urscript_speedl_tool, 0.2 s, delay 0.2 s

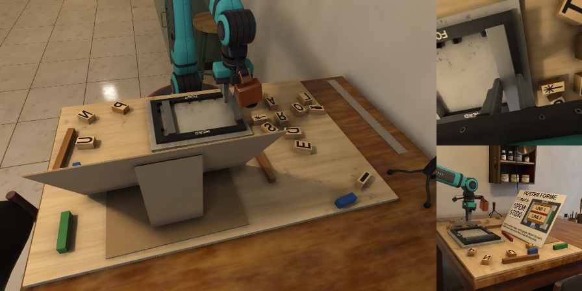R 56 508 715, 0 100 4, 97 -1 26, 23. Camera 593, 2 71 70, 100 -3 0

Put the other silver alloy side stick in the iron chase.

speedl(in_tool([0.000, 0.000, 0.000, 0.00, 0.00, 0.00]), a=5)
rq_move(233)
